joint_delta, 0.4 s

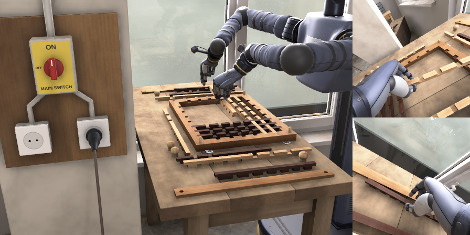R joints 108 68 -124 121 60 -99 150, 439 -414 46, 14 -1 -99, -5 -100 0, 10, tips 15 29 124, 15 65 125, 7 43 74, -10 40 66, -21 39 60. L joints 95 26 -99 120 51 -74 104, 475 -20 92, -1 -22 -98, -100 5 0, 2, tips 15 -34 124, 16 -57 125, 6 -45 63, -10 -42 56, -22 -42 51. Torso joints 602. Base. Camera 932 1355 587, -18 -91 -37, -98 20 -2

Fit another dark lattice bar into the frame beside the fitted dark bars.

R500500500500500500500501t500500500i499499500m500501500r500500500l500500500 L462522473602431453565498t502486495i502513495m500500500r500500500l500500500
